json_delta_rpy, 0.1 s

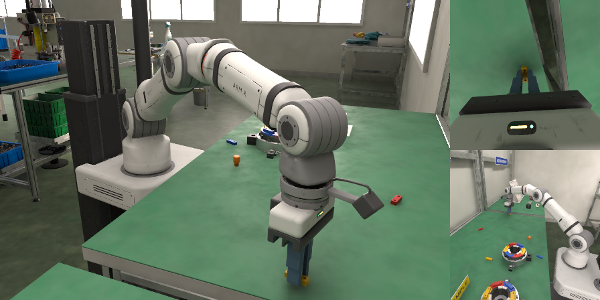R 691 -346 25, 0 0 -100, -8 -100 0, 11. Base. Camera 848 -796 389, -50 79 -35, 84 54 1

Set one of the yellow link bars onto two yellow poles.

{"arm": {"position": {"x": -8.2, "y": 18.7, "z": 16.7}, "rotation": {"roll": 0.0, "pitch": 0.0, "yaw": 3.6}, "grip": 0.00}}
